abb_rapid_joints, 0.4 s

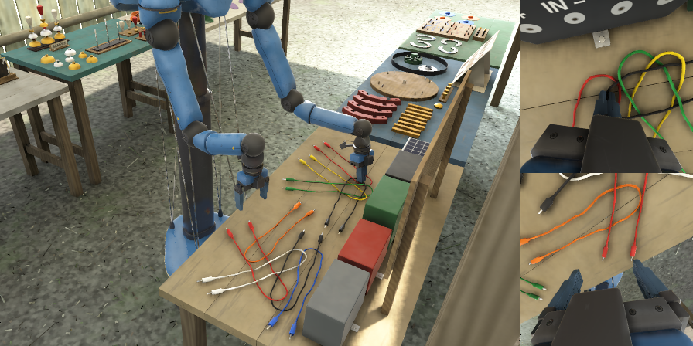R joints -6 20 94 0 -114 6, 543 -171 131, 0 0 -100, 0 -100 0, 94. L joints 20 22 69 3 -81 -20, 582 381 15, 18 0 -98, 0 -100 0, 3. Torso joints 773. Base. Camera 1479 -924 1079, -63 53 -57, 62 78 4
T_ROB_R: MoveAbsJ [-5.5,20.2,93.9,0.0,-114.1,5.5], vmax, fine, tool0;
T_ROB_R: g_MoveTo 94.0;
T_ROB_L: MoveAbsJ [19.7,22.2,69.0,3.4,-81.2,-20.1], vmax, fine, tool0;
T_ROB_L: g_MoveTo 3.4;
Set_torso [772.8];
Set_base [0.0,0.0,0.0];

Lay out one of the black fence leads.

T_ROB_R: MoveAbsJ [-5.5,20.2,93.8,0.0,-114.0,5.5], vmax, fine, tool0;
T_ROB_L: MoveAbsJ [19.5,16.2,87.8,2.9,-85.2,-19.5], vmax, fine, tool0;
T_ROB_L: g_MoveTo 0.0;
